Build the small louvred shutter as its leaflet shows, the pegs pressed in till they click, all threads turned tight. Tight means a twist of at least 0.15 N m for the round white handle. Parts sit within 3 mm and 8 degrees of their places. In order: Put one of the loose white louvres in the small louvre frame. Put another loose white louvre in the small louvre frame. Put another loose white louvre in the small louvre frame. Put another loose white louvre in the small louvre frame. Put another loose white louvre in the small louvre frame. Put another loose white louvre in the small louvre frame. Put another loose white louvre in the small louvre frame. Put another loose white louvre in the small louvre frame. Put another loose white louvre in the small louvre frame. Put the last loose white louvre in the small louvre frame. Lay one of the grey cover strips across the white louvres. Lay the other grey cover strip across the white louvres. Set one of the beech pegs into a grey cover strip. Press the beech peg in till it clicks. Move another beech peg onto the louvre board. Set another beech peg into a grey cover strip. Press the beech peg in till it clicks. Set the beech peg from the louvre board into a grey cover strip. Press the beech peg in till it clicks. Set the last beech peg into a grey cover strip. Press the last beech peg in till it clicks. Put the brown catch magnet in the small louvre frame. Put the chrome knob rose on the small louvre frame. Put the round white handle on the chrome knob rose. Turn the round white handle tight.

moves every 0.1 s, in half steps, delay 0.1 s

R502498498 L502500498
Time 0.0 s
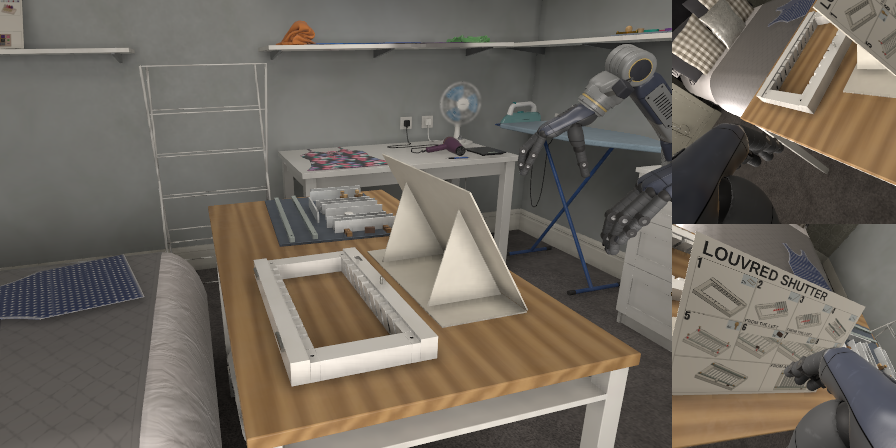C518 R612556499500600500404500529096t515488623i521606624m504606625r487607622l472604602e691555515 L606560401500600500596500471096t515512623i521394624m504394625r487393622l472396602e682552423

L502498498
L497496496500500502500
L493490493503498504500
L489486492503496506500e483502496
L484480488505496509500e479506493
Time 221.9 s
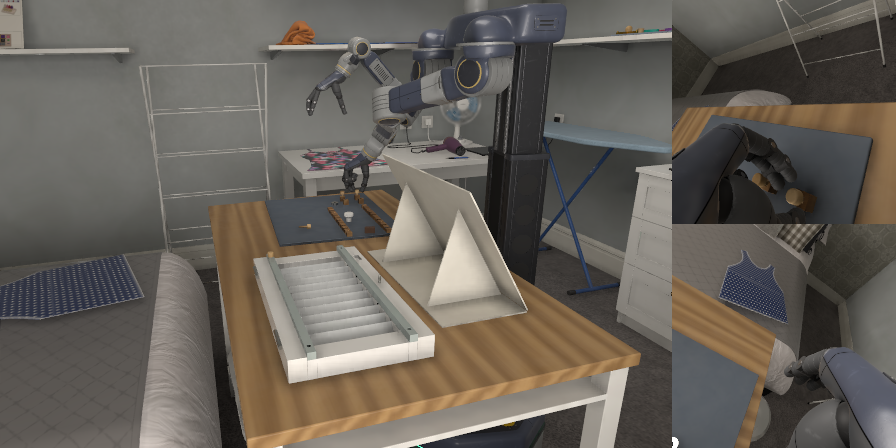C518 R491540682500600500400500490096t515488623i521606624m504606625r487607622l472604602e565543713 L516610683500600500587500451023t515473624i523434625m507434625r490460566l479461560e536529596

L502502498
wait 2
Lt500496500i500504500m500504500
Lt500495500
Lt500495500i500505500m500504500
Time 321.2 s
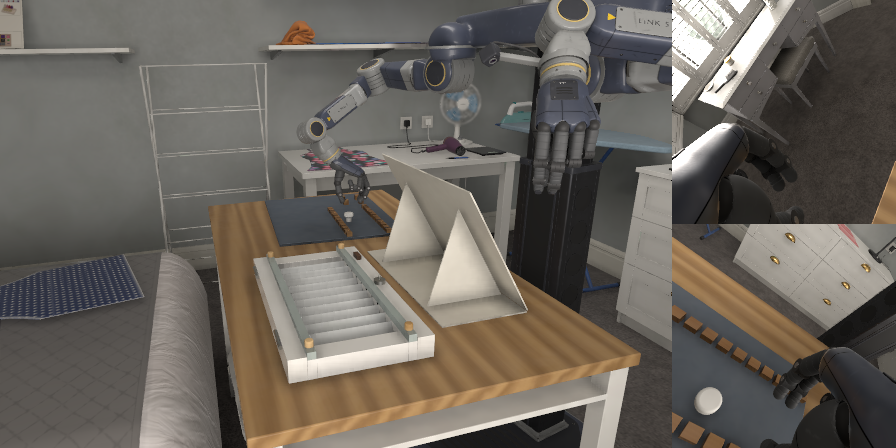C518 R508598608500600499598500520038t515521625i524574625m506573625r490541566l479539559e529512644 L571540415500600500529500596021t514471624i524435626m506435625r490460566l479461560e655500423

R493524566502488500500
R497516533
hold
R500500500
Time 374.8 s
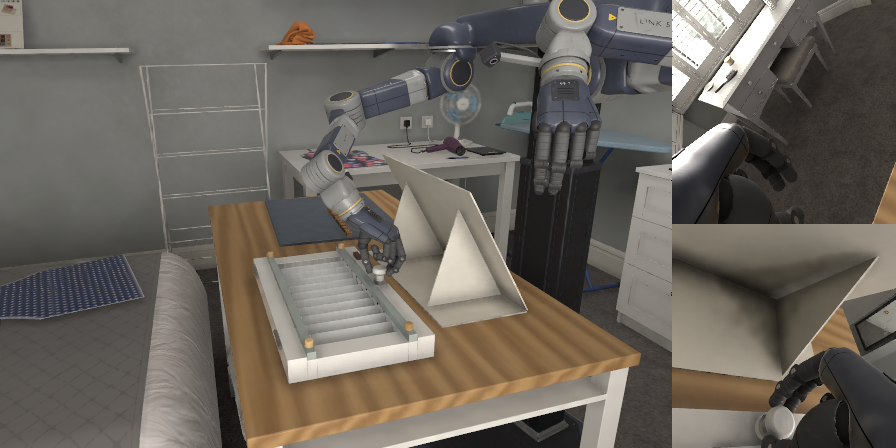C518 R521603486500600501598500480025t515525625i524563626m506566625r490540566l479539559e505530560 L571541415500600500529500596021t514471624i524435626m506435625r490460566l479461560e656500423

R501500504500506500500t502523493i498490497m499489496
R501498504500514500500m499488496r500500497l501501497
R502498502500522500500t503523492i499489496m500487495r500500497
R502500502500526500500t504526491i499488496m500485494l500500498
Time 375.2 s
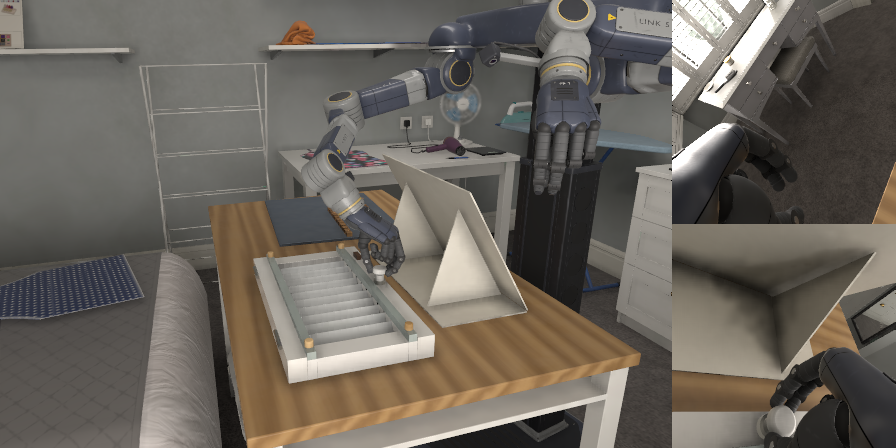C518 R520603487500600501597500475022t513528624i523563625m506566626r490540563l479539556e504530562 L571541415500600500529500596021t514471624i524435626m506435625r490460566l479461560e656500423

R500498502498528500500t506529489i498488495m499484493r500500497l500500498
R500498502498528500500t507530489i497488496m499483493l500500498
R500498500500528500500r500501497l500501498
R500498500500528500500l500501498
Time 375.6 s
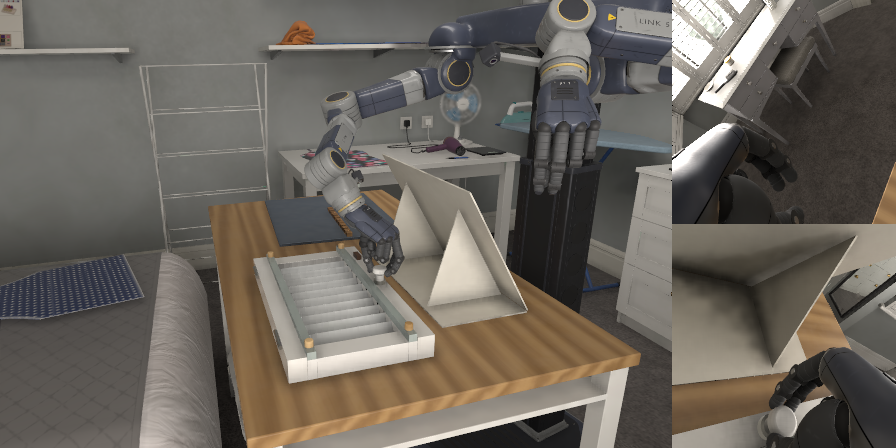C518 R521603487500600501590500456020t511528624i524561625m506566626r490540560l479540554e503531568 L571541415500600500529500596021t514471624i524435626m506435625r490460566l479461560e656500423

R500500500500528500500
R500500500498528500500t509530489r500501498l500501498
R500498500498528502500
R498500500500530502500t511530489r500501499
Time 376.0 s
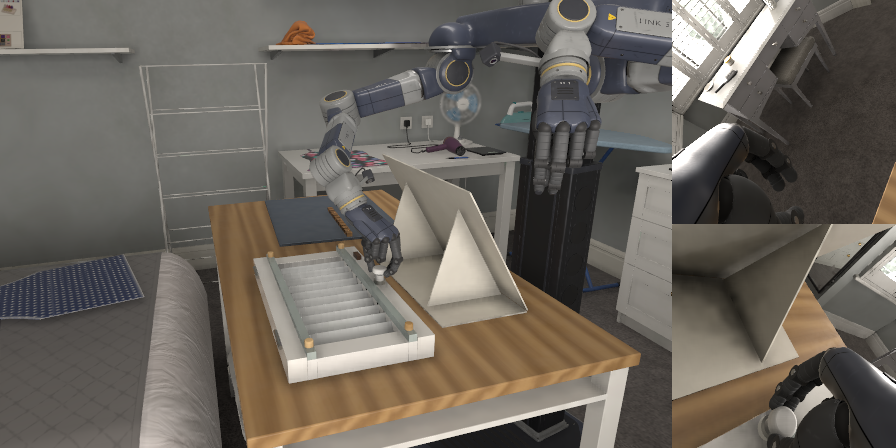C518 R521603487501600501579500438020t510528624i524560625m507566626r490541557l478541552e502530573 L571541415500600500529500596021t514471624i524435626m506435625r490460566l479461560e656500423

R498500498500530500500
R498500498500528500500t512531488m498482492r500502499
R498500500500526500500
R498500500498518500500
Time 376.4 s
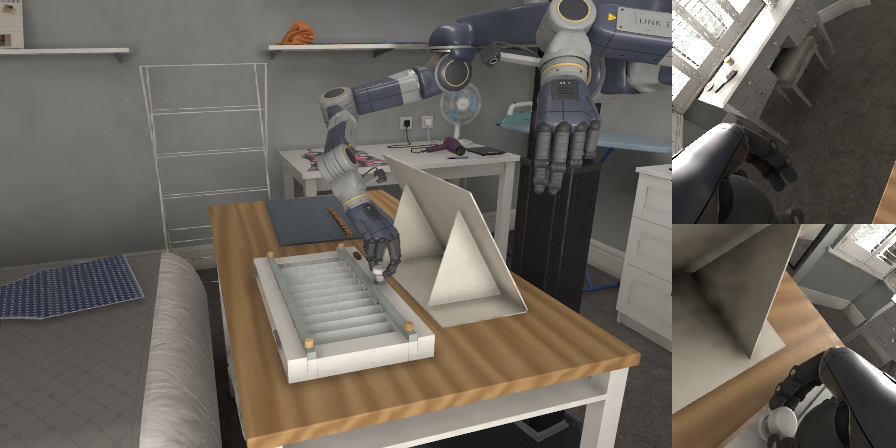C518 R521603487501600501564500423020t510528624i524560625m507566626r490542556l478542551e501529577 L571541415500600500529500596021t514471624i524435626m506435625r490460566l479461560e656500423

hold
R496500499
R496500499500502502500t513530488
hold
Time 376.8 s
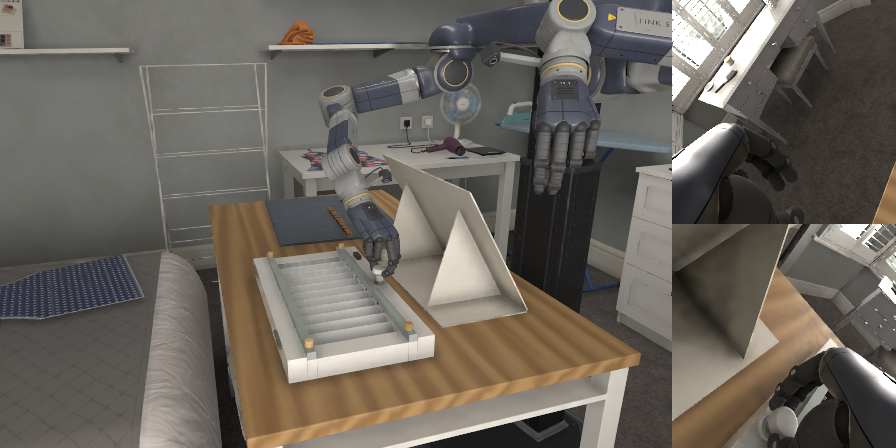C518 R521603487501600501559500419020t511528624i524560625m506566626r490543555l478542550e500528579 L571541415500600500529500596021t514471624i524435626m506435625r490460566l479461560e655500423

hold
R496500499500500500500t510523492i498492497m499486494
R496500499500494500500t503508498i499497499m500495498
R496500499500476500500t499499500i500501500m500501500
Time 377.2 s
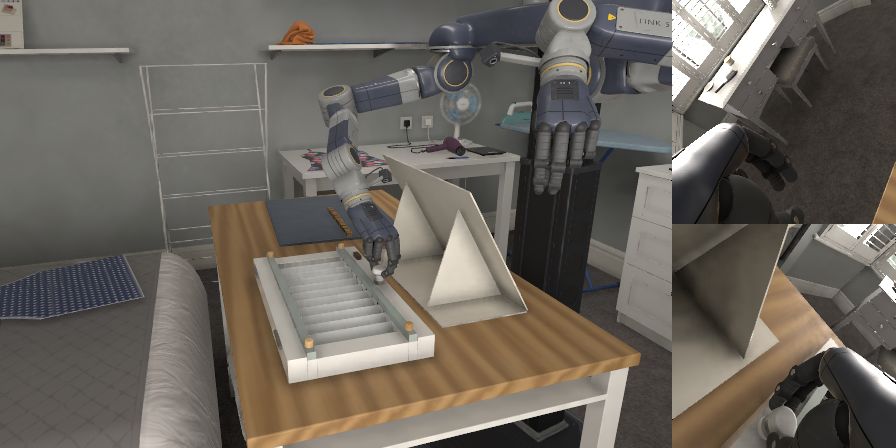C518 R521603487501600501559500419020t512528624i524560625m506566626r490543555l478542550e500528579 L571541415500600500529500596021t514471624i524435626m506435625r490460566l479461560e655500423

R496500501500458500500t499498500i500502500m500502500
R496500501498446502500t499497500i500503500m500503500
R498500500498442500500t499497500i500503500m500504500
R500500502500450500500t501496500i499506500m500504500r500498504l500499504
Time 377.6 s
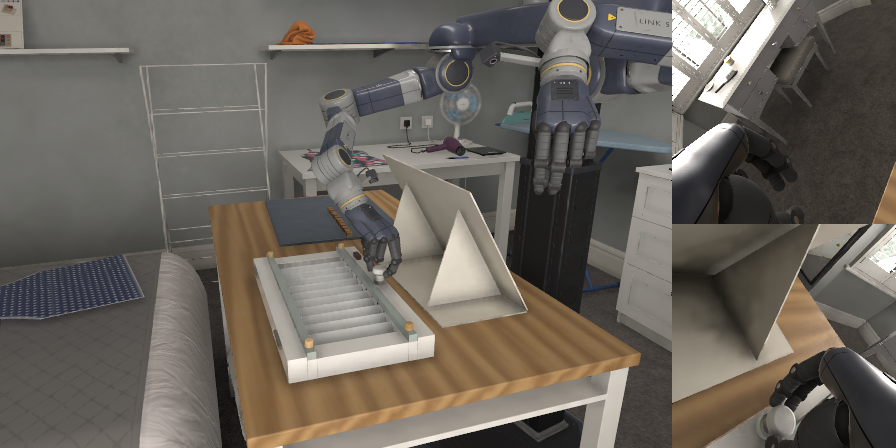C518 R521603486500600501579500439026t511525624i524564625m506569626r490543555l478542550e501530573 L571541415500600500529500596021t514471624i524435626m506435625r490460566l479461560e655500423

R503498504500462500500t503498500i499507500m500501500l500499503
R503498504500480500500i499505500r500498507l501498505
Rt502501500i500501500r500499504l500499502
Rm500499500r500500504l500500502
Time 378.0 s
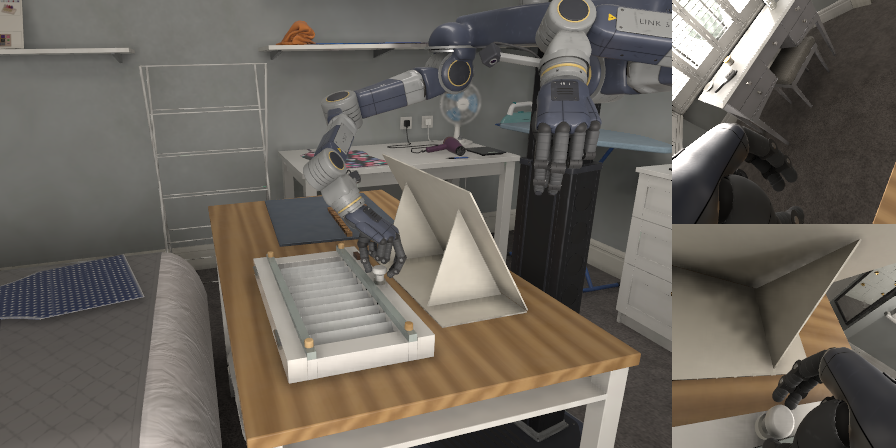C518 R521603486500600501593500464034t514522624i523571625m506571626r490541560l478540554e503530565 L571541415500600500529500596021t514471624i524435626m506435625r490460566l479461560e656500423

Rr500500502l500500502
Rt501504500i500496500m500495500r500500503l501499504
Rt501505500i500495500m500494500
R499498504i500495500m500494499
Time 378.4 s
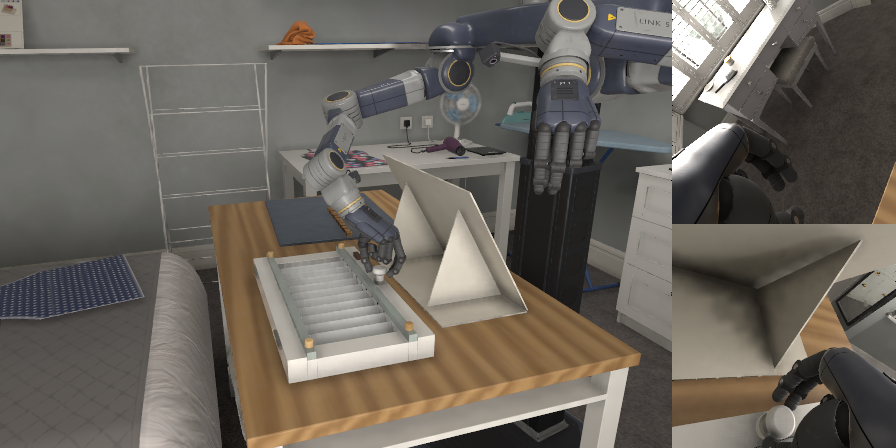C518 R521603486500600501593500464030t515524624i524570625m506569626r490541565l478539558e503530565 L571541415500600500529500596021t514471624i524435626m506435625r490460566l479461560e656500423

Rt500499500i500495500m500499499
Ri500495500
R501500504500502500500t500505499i500498500m500496499
Rt501517496i499494498m500491497r500500498l500501498
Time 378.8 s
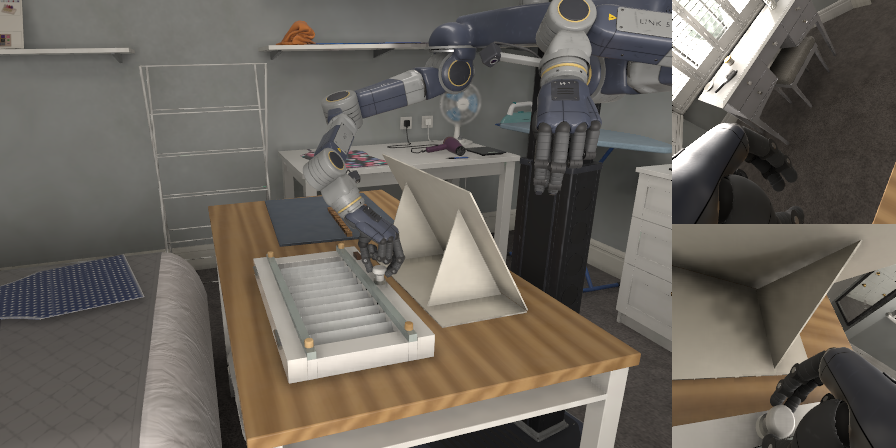C518 R521603486500600501593500464026t515525624i524564626m506567625r490541566l479539560e503530565 L571541415500600500529500596021t514471624i524435626m506435625r490460566l479461560e656500423

R500500502500504500500t502522494i498491497m500489496r500500497l501500497
R500500502500506500500i498491497m500489496l501500497
R500498502500510500500t502520494i499490497m500488496r500500497l501500497
R500498502500516500500t503522493i498489496m499486495r500500497
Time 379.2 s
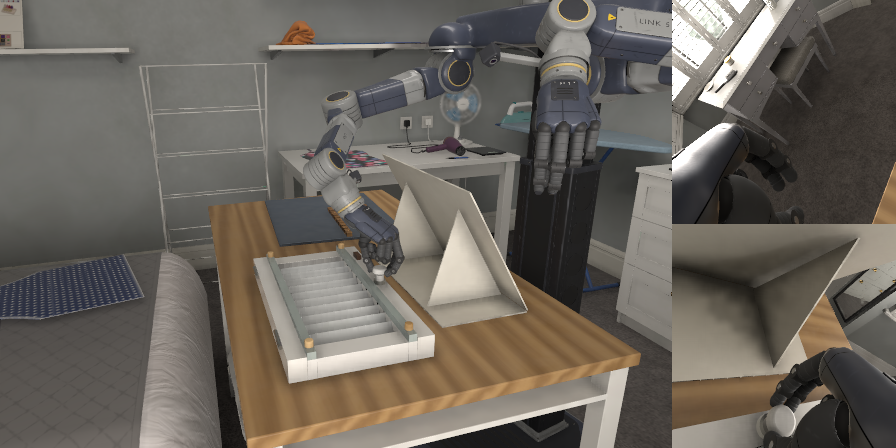C518 R520603487501600501592500461022t515528624i523563625m506566625r490541563l479539557e503530566 L571541415500600500529500596021t514471624i524435626m506435625r490460566l479461560e656500423

R500500502500520500500t503525491i498488496m499484494l500500498
R500500502498522500500t504528489i498487495m499483493r499500497l500500498
R500500500498522502500t506528489l500500498
R500498500500520500500r500501497l500501498
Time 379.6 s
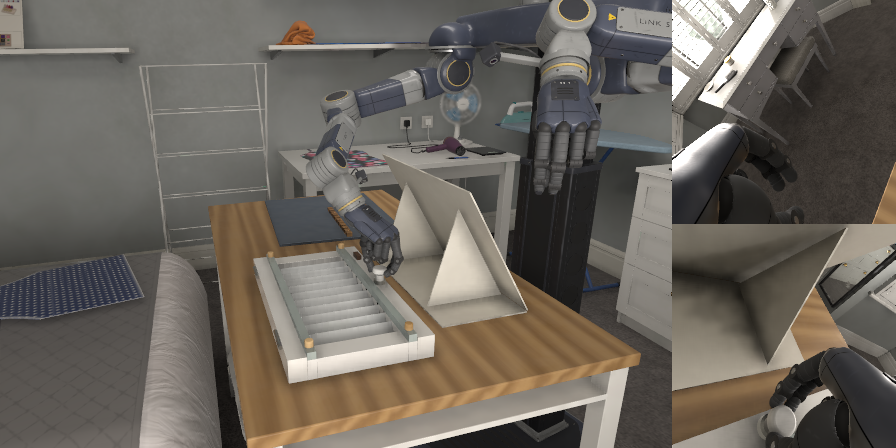C518 R521603487501600501586500449020t512529624i524562625m506566625r490540560l479539554e502530570 L571541415500600500529500596021t514471624i524435626m506435625r490460566l479461560e656500423

R500498500500520500500i497489496
R500500500500522500500
R498498500500522500500t509528490r499501499l500501499
R498498500500522500500
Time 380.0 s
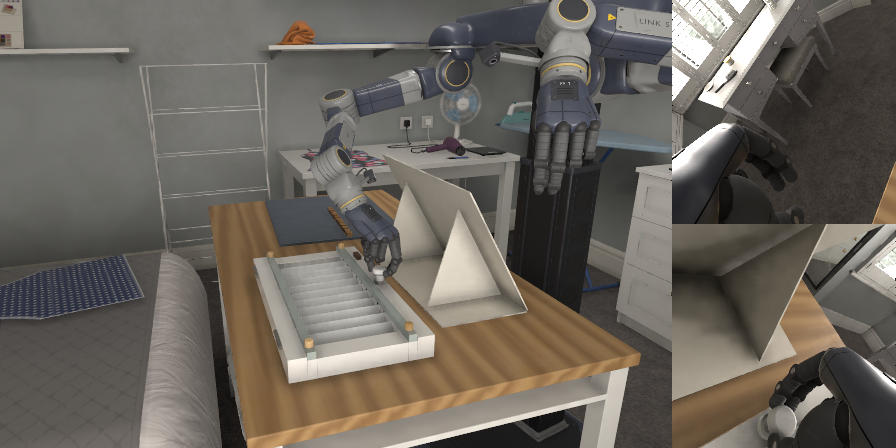C518 R521603487501600501577500436020t510529624i524561625m507566625r490541557l479540552e501530574 L571541415500600500529500596021t514471624i524435626m506435625r490460566l479461560e656500423

R498500500498522502500t512528489m499482492r500501499l500501499
R498500500498522502500
R498498498500522500500t514529489r500501499
R496498499500520500500
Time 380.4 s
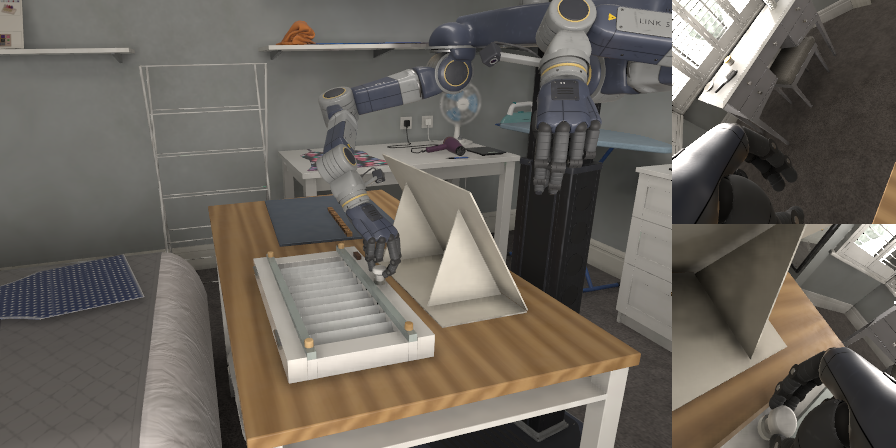C518 R521603487501600501566500425020t509529623i524560624m507566625r490542556l478541551e501529577 L571541415500600500529500596021t514471624i524435626m506435625r490460566l479461560e656500423

R496500501500514500500t516529489
hold
hold
R496500501500496502500t513522493i498492497m498486494
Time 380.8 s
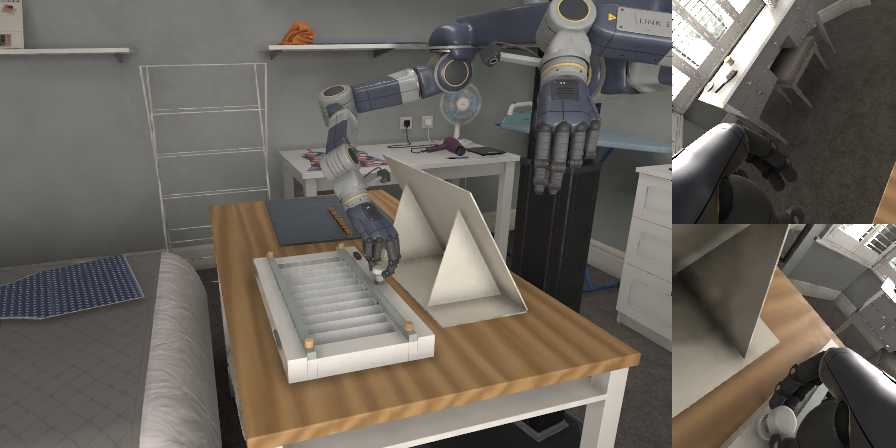C518 R521603487501600501560500420020t509529624i524561624m508566625r490543556l478541551e500528578 L571541415500600500529500596021t514471624i524435626m506435625r490460566l479461560e655500423

R496500499500488502500t504508498i499497499m499495498
R496500499498484500500t494499500i500501500m500501500
R494496499498484500500t492497500i500502500m501502500
R494478499t492497499i500504500m501503500
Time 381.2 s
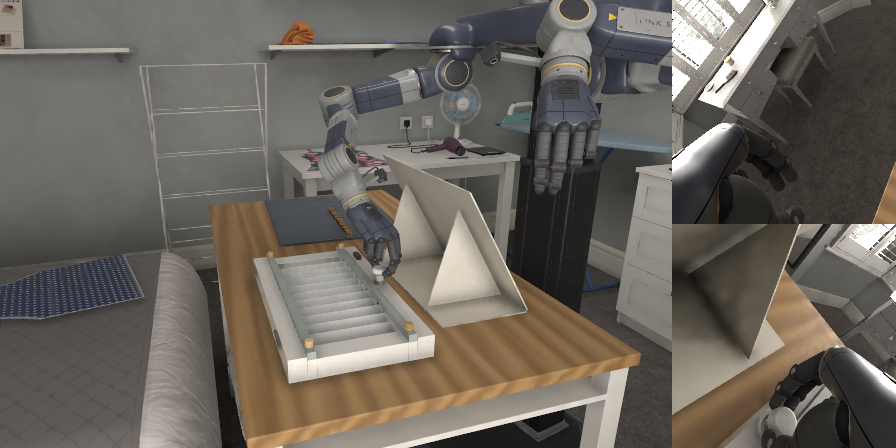C518 R521603487501600501566500425021t517528624i524561624m507567625r490543556l478541551e501528577 L572541415500600500529500596021t514471624i524435626m506435625r490460566l479461560e655500423

R498456500t497496499i500503500m500504500
R500430502t502492500i500510500m499507500r500498504l500500503
R503412504500498500500t504494501m499504500r500499504l500499503
R503406504t504496501r500498507l501498506
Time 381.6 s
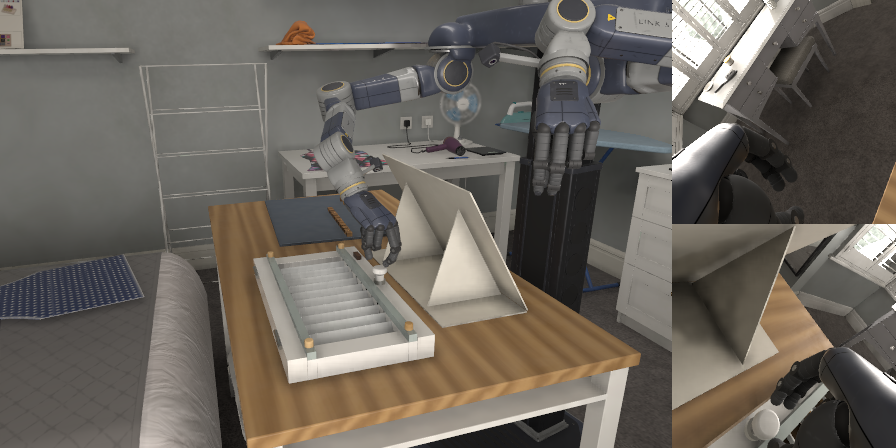C518 R520594486500600501569500428033t510523623i524568625m507573626r490542557l478541551e499523577 L571541415500600500529500596021t514471624i524435626m506435625r490460566l479461560e656500423

R503410504t503499501l500499503e494458503
R502428502t502500500r500499505e497468505
R500448502i499500501r500500502l500500502e498476500
R500472502r500500502e499490496
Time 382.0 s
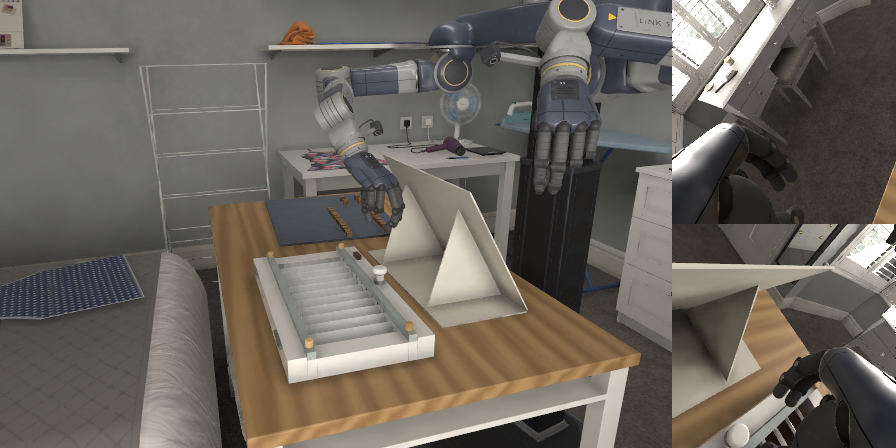C518 R520575486500600501570500428041t514519625i524574625m507574626r490540564l478540556e498513579 L571541415500600500529500596021t514471624i524435626m506435625r490460566l479461560e656500423

hold
R503500504l501500501
hold
Rl500500501
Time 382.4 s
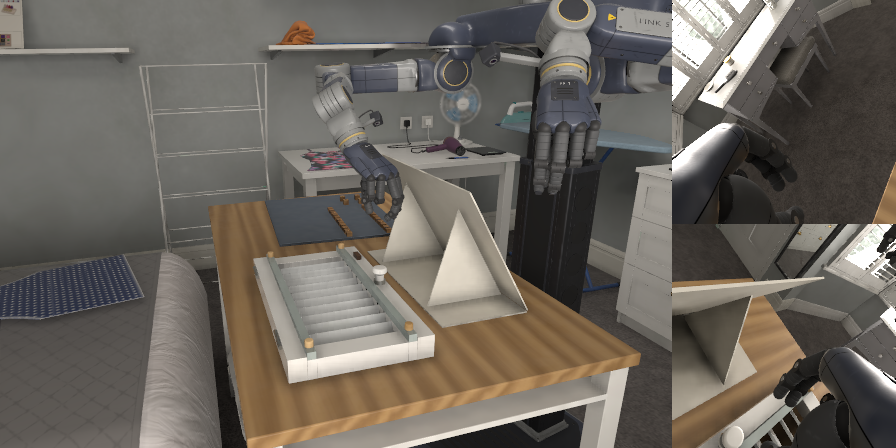C518 R520572486501600501570500428040t515519624i523574626m507574626r490540566l478540558e498512579 L571541415500600500529500596021t514471624i524435626m506435625r490460566l479461560e656500423

hold
hold
hold
hold
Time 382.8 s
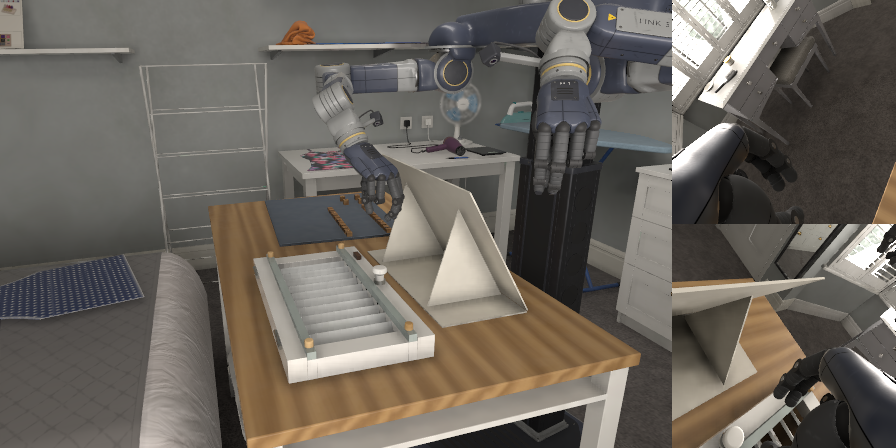C518 R520572486501600501570500428040t515519624i523574626m507574626r490540566l478540559e498512579 L571541415500600500529500596021t514471624i524435626m506435625r490460566l479461560e656500423

hold
hold
hold
hold
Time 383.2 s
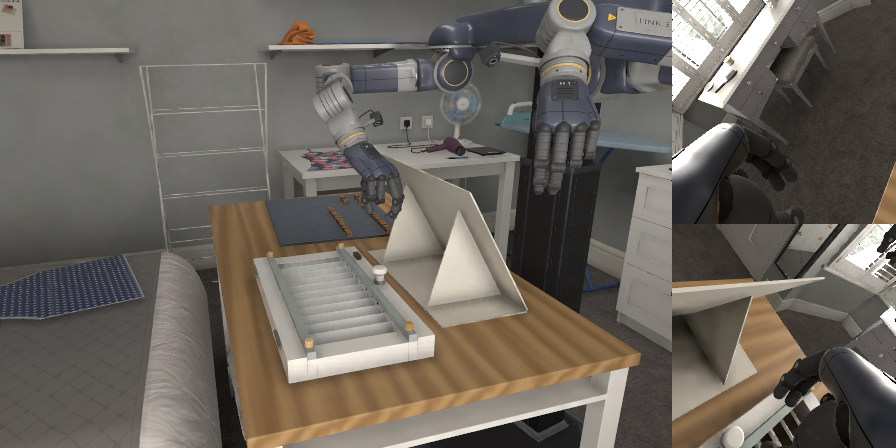C518 R520572486501600501570500428040t515519624i523574626m507574626r490540566l478540559e498512579 L571541415500600500529500596021t514471624i524435626m506435625r490460566l479461560e656500423

done
